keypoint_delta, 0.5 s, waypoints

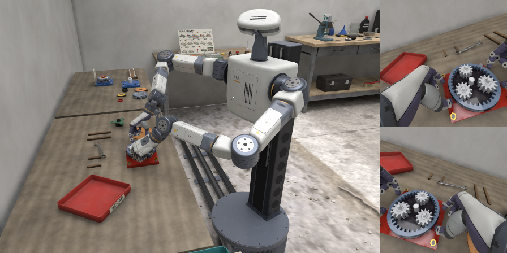R -250 659 1213, 9 93 -37, -99 3 -15, 29, tips 15 16 124, 15 77 125, 6 44 75, -10 40 66, -21 39 59. L -213 659 1062, -9 93 37, 95 -4 32, 29, tips 15 -16 125, 16 -77 125, 6 -43 74, -10 -40 66, -22 -39 60. Base. Camera 705, 0 44 90, 100 1 0

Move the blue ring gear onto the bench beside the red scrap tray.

R500500500495499499504499501t500500500i500500500m500500500r500500500l500500500 L500500500496500498504500501t500500500i504499500m499509502r501507501l502505500 B500500500
